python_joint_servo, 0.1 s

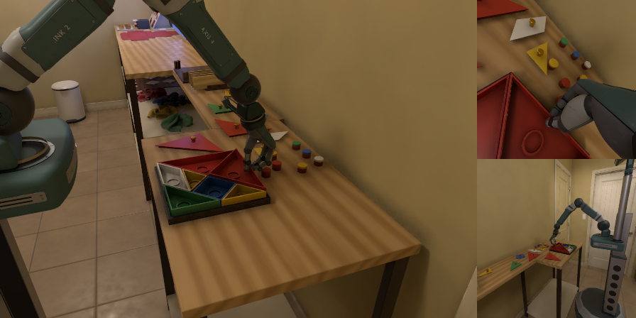R joints -5 43 100 22 1, 587 64 35, -37 -3 -93, 92 7 -37, 0, tips 14 33 125, 18 45 119, 4 46 117. Torso joints 686. Base. Camera 266 -731 532, 29 83 -48, 94 -34 -1
arm.servo_j([-0.091, 0.754, 1.744, 0.380, 0.013])
arm.gripper.move(0.000)
arm.move_thumb(0.014, 0.033, 0.125)
arm.move_index(0.018, 0.045, 0.119)
arm.move_middle(0.004, 0.046, 0.117)
torso.move(0.686)
base.move(0.000, 0.000, 0.000)

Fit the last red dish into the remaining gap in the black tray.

arm.servo_j([-0.091, 0.768, 1.742, 0.369, 0.012])
arm.move_thumb(0.016, 0.048, 0.121)
arm.move_index(0.020, 0.038, 0.115)
arm.move_middle(0.005, 0.043, 0.115)
